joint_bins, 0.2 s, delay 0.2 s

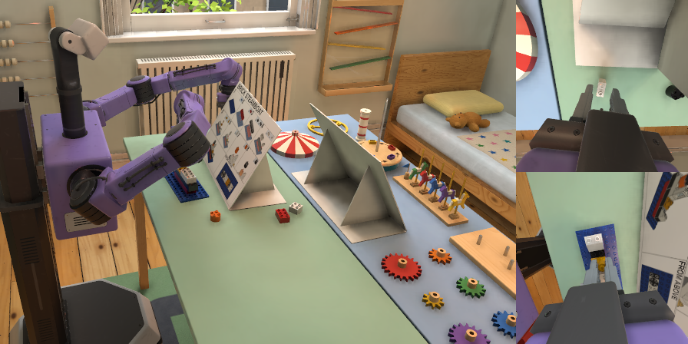R joints 130 22 74 108 -27 -82 6, 379 36 90, -1 20 -98, 100 7 0, 14. L joints 98 39 98 57 -34 -127 -35, 621 285 70, -4 -20 -98, -98 20 0, 34. Torso joints 482. Base. Camera 6 -1394 889, 35 79 -50, 93 -37 6

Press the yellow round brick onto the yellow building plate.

127 128 127 129 126 130 128 1 128 128 128 128 128 128 128 91 128 128 128 128
